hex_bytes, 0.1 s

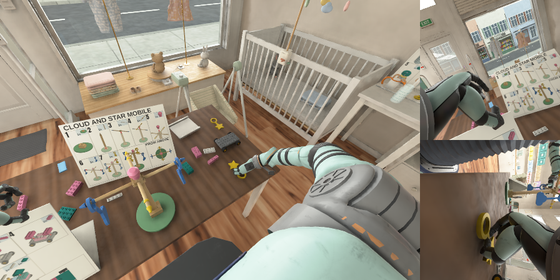R 154 745 469, -38 80 47, -83 -7 -55, 0, tips 14 29 90, 16 45 92, 5 37 56. L -457 435 172, 16 82 54, 56 38 -74, 23, tips 13 -15 91, 13 -63 91, 5 -37 62. Base. Head -34 46. Camera 747, 2 74 67, 100 -2 0

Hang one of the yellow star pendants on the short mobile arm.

7DB8027D6800800800FFF8008008008008008008008008008087FF800800800800B72800800800800800800800800800800800800800800
